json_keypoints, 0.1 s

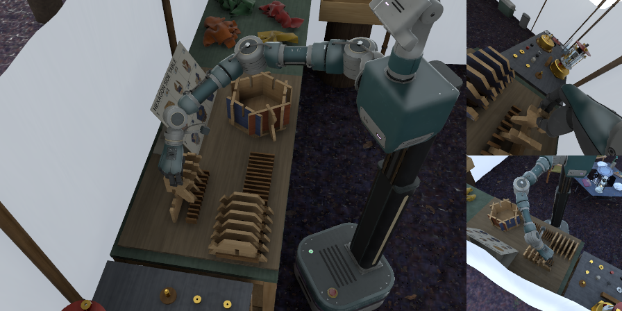R 666 -198 1010, 1 1 -100, 50 87 1, 7, tips 15 35 124, 23 57 125, 6 57 125, -10 43 56, -22 42 51. Base. Camera 739 680 2191, -18 -60 -78, -94 34 -4
{"arm": {"points": [664.5, -199.8, 1129.8, 658.8, -210.2, 1009.6, 672.2, -186.7, 1010.0], "thumb": [15.3, 34.8, 124.0], "index": [23.5, 56.8, 125.3], "middle": [6.0, 56.9, 125.0], "ring": [-10.1, 42.7, 55.8], "little": [-21.9, 41.9, 51.3]}, "base": [0.0, 0.0, 0.000]}

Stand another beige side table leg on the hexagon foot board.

{"arm": {"points": [658.8, -203.2, 1194.3, 654.5, -210.5, 1074.2, 664.4, -193.1, 1074.4], "thumb": [17.1, 49.6, 118.7], "index": [22.3, 48.3, 122.3], "middle": [6.2, 50.0, 121.3], "ring": [-10.1, 42.7, 55.6], "little": [-21.2, 41.0, 52.0]}, "base": [-0.1, -0.1, 0.000]}
